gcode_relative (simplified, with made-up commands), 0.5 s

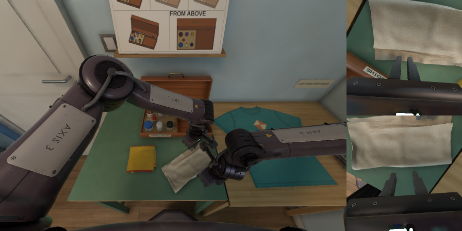R 314 -133 860, 20 14 -97, 59 -81 1, 34. L 447 -99 842, 0 0 -100, -59 81 0, 12. Base. Head 0 48. Camera 134 -3 1431, 67 0 -75, 0 -100 0

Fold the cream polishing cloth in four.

T1 G91 G1 X-0.6 Y-0.9 Z0.1
T2 G91 G1 X3.5 Y-12.1 Z-25.0 A2.5 B-3.3 C0.0 S11.9
